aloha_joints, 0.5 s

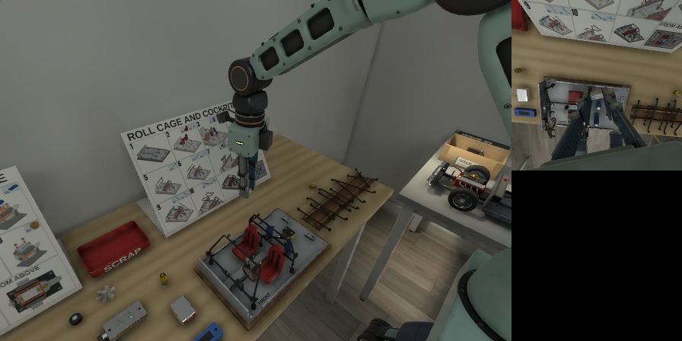R joints -12 33 -5 93 3 54 -16, 555 76 162, 0 0 -100, 38 -93 0, 25. Torso joints 344. Base. Camera 170 442 596, 57 -58 -59, -69 -72 4
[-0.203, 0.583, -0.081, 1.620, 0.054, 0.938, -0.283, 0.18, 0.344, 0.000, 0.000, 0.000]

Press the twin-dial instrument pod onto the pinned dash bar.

[-0.245, 0.527, 0.019, 1.714, -0.015, 0.901, -0.496, 0.00, 0.344, 0.000, 0.000, 0.000]
